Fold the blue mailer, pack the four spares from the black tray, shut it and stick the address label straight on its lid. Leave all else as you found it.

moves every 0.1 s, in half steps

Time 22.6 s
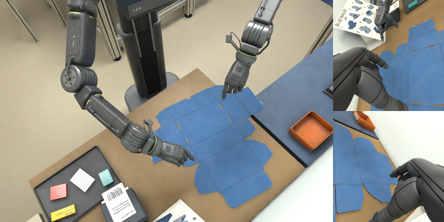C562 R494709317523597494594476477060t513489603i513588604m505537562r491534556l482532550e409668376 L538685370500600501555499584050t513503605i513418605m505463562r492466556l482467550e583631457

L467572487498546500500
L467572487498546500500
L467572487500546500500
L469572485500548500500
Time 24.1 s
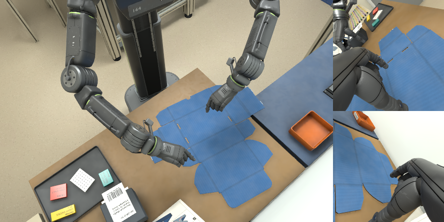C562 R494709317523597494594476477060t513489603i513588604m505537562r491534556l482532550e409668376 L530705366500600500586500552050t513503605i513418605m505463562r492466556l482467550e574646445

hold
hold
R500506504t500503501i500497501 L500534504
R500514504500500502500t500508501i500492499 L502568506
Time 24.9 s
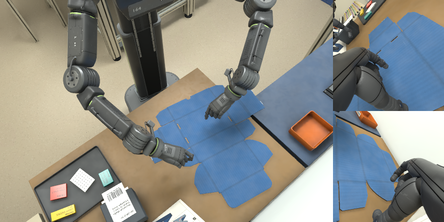C562 R494713317522597494595478477035t513505596i513570593m505537562r491534556l482532550e411669377 L531723367500600500586500552050t513503605i513418605m505463562r492466556l482467550e571655445

R502522506t500505493i500497496 L500560504
R502524506502500504500t500503498i500501500 L500546504
R502524506t500504501i501493498m500500499r500500499l500500499 L500534504
R502522504t499500500i500499500m500499500r501500500l500501500 L500526504
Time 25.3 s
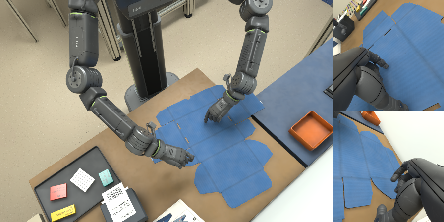C562 R494717318520598495595479477028t513511592i513567592m505537562r491534555l482532550e413670377 L530730367500600500586500552050t513503604i513418605m505463562r492466556l482467550e568659444

R502522504500500502500t500504499i500496499m500500499r500500499 L500520504i499500500
R504524502500500504500t500500498i500502500m500500501r500500501
R504526502t500500499 L502520502
R506526500500500504500i500502500
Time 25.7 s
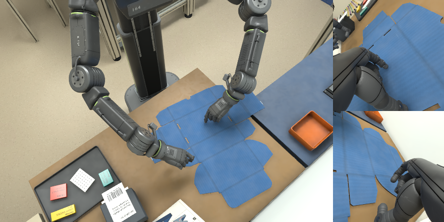C562 R495721319518598496595481477028t513511591i513567591m505537563r492534556l482533550e415671378 L530730367500600499586500552050t513504604i513419606m505463562r492466556l482467550e568660444

R506526502l500499500
R504522502500500504500
R502516500 Lt500499500
R502508500
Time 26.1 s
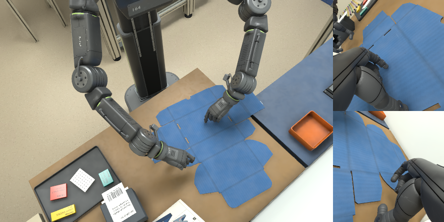C562 R495725319517598496596483477029t513511591i513568591m505537563r492534556l482532550e417672378 L530730367500600499586501552050t513504604i513418606m505463562r492466556l482467550e568660444

Li499500499
Lt500498500
hold
hold
R502514500 L502518504
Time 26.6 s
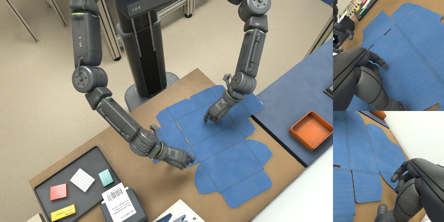C562 R495725319517599496596483477029t513511591i513568591m505537563r492534556l482532550e418672378 L530730367500600500586500552051t513504604i513418605m505463562r492466556l482467550e567660444

R504528502 Lt499497501
R506540502
R506540502 Li498501501
R506532504 Lt499497501
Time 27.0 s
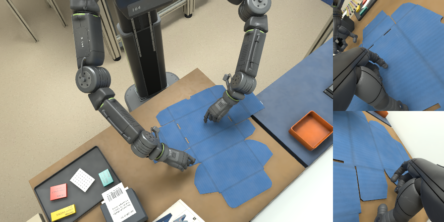C562 R496730319517598496596483477029t513511591i513568591m505537563r492534556l482532550e420674379 L530730367500600500586500552051t513504604i513418605m505463562r492466556l482467550e568660444

R508522504
R516512507 L502518502
R524506511 Lt500497501i499501500
R522502511
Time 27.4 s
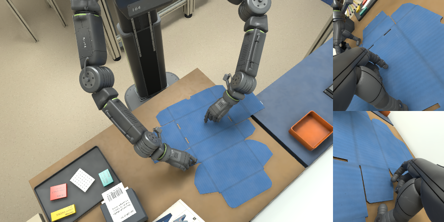C562 R498733320517598496596483477029t513511591i513568591m505537563r492534556l482532550e423675380 L530730367500600500586500551050t513503605i513418606m505463562r492466556l482467550e568660444

R516500507
R510498504
R508496504 Lt499498500i499502500
R508488504500502496500t503501499 Lt500493501i500507501m500500499r500500499l501500499
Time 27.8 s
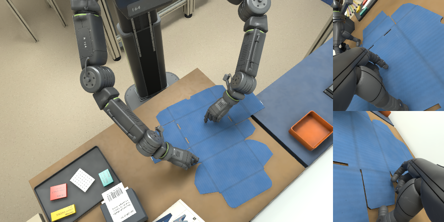C562 R499732321516599496596483477030t510509591i513568591m505537563r492534556l482532550e423675380 L530730367500600499586501551050t513504605i513419605m505463562r492466556l482467550e568660444

R508480504500500494500 Lt500487501i500513501m500500497r500500497l501500498
R512466508500498492500t505502499 Lt500484501i501515501
R516458511498496490500 Lt500486501i501513501m500500497l500500498
R527450517498492488500t506502499 Lt500488501i500511501m500500497r500500498l500500498
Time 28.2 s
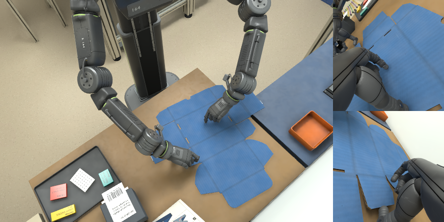C562 R500728321520598495595479478030t510510591i513568591m505537563r492534556l482532550e421674380 L530730367500600499586501552049t513503605i513420605m505463559r492466553l482467548e568660444

R535450521500490488500 Lt500491501i500508501r500500498
R547454528500488488500t507502499 Lt500493501i500505501m500500497r500500498l500500498
R557464532500486490500t508502499 Lt500495501i500503501r500500498
R561476534500486490500t502500500 Lt500497501i500502501r500499499l500499499
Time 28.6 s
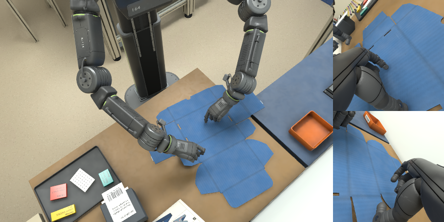C562 R507720325526596496595473484028t516512590i513568591m505537563r492534556l482532550e421674380 L530730367500600500586500552048t513502605i513420606m505463556r492466551l482467546e568660444

R561488534500486490500t498499500 Li500502500m500500501
R561504534500486490500t496499500e542502506 Lt499500500i500502500m500500502r500499501l500500501
R559516532500486492500t497499500 Lt500498500i500504500m500500503r500500502l500501502
R553526528500486494500 Lt500494500i500507501m500500501r500500501l500500501
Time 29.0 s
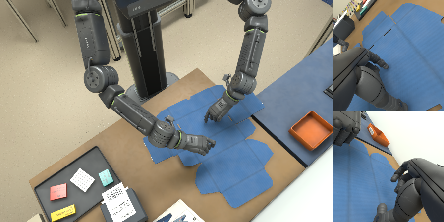C562 R516720330532595498595468492028t514511590i513568591m505537563r492534556l482532550e428674380 L530730367500600500586500552048t513502605i513420605m505463557r492466551l482466546e568660444

R547530526500490494500 Lt500495501i500506501m500500499r500500499l500500499
R539536522500494496500 Lt500497501i500504501
R533540517 Lt500498501i500503501m500500499r500500499l501500500
R524538511 Lt500499500i500502500m500500501r500500501
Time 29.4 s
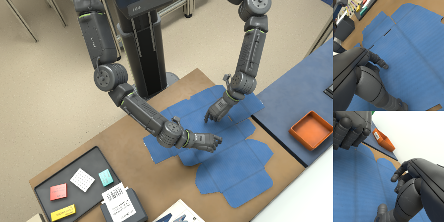C562 R523725334534594499594466497029t513511590i513568591m505537563r492534556l482532550e436676383 L530730367500600500586500552047t513501605i513420606m505463557r492466550l482466545e568659444

R516534507 Lt500496500i500504501
Lt500492501i500509501m501500500r500499500
R504512502 Lt500493501i500508501m500500498r500499498l500500499
Lt500495501i500506501
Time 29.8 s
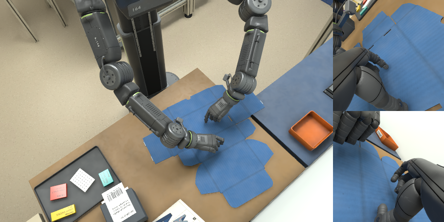C562 R525730335534594499594466497029t513511590i513568591m505537563r492534556l482532550e440676384 L530730367500600500586500552047t513501605i513420606m506463557r492465551l482466546e568659444

Lt500497500i500504500
Lm500500501r499500500
Ll500500501
Lt500498501i500503501r500501502
Li500502501m500500502
Lt500499501i500501501r500501502l500500501
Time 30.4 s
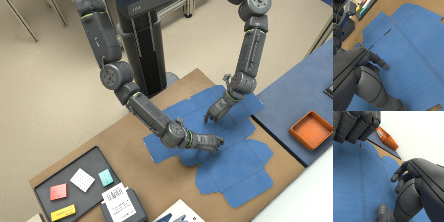C562 R526730335534594499594466497029t513511590i513568591m505537563r492534556l482532550e440676385 L530730367500600500586500552048t513502605i513420605m505463557r492466551l482466546e568659444

Lm500500502r500500502l500500502
R498484498 Lt500495500i500506501r500500501
R492458496 Lt500490500i500511501m500500499r500499499l500500499
R476430493 Lt500483500i500518501m500500497r500500498
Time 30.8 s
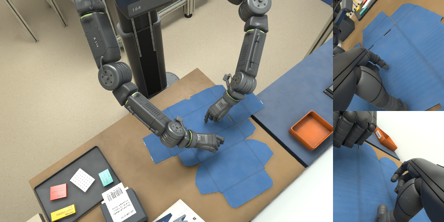C562 R525726334534594499594466496029t513511590i513568591m505537563r492534556l482532550e438676384 L530730367500600500586500552047t513501605i513420606m505463558r492465552l482466547e568659444

R451414488 Lr500500498
R427424477500502502500 Lt500488501i500513501m500500497r500500498l501499498
R406452462502508508500 Lt500492501i500509501m500500498r500500498
R398490444503518516500e429480479 Lt500494501i501506501m500500498r500500498
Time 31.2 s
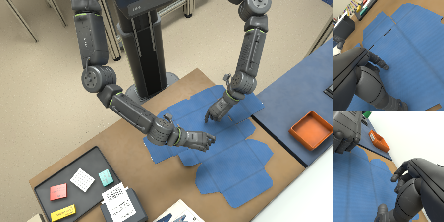C562 R513715330532595498595468494029t513511590i513568591m505537563r492534556l482532550e425674380 L530730367500600499586500552047t513501605i512421606m505463555r492465549l482465545e568660444

R397526432505526522500e449480484 Lt500496501i501504501m500499499r500499499l500500499
R411552434503526524500 Lt500497500i500502500m500500501r500499500
R430568445503522522500 Lt500498500i500501500m500500502r500500501l500501501
R454574464503516516500 Lm500500503r500501502l500501502
